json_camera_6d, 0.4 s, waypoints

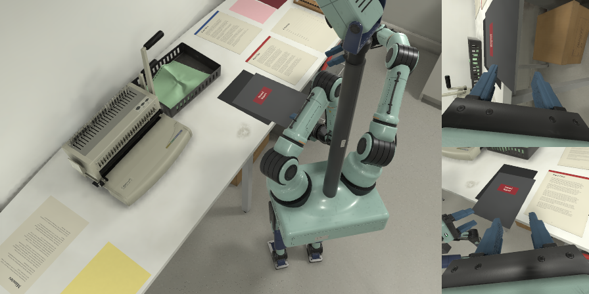R 464 -377 1930, -80 34 50, 0 -82 57, 47. L 324 -105 1965, -58 -29 76, 32 77 55, 61. Camera 1585, -4 -56 -83
{"right": {"position": [0.464, -0.377, 1.930], "rotation": [-0.600, -0.454, -0.659, 0.002, -0.825, 0.566], "gripper": 0.047}, "left": {"position": [0.324, -0.105, 1.965], "rotation": [0.746, -0.563, 0.356, 0.322, 0.772, 0.548], "gripper": 0.061}}

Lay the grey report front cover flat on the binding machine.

{"right": {"position": [0.464, -0.377, 1.930], "rotation": [-0.600, -0.454, -0.659, 0.002, -0.825, 0.566], "gripper": 0.047}, "left": {"position": [0.285, -0.139, 1.994], "rotation": [0.745, -0.564, 0.356, 0.322, 0.772, 0.548], "gripper": 0.061}}
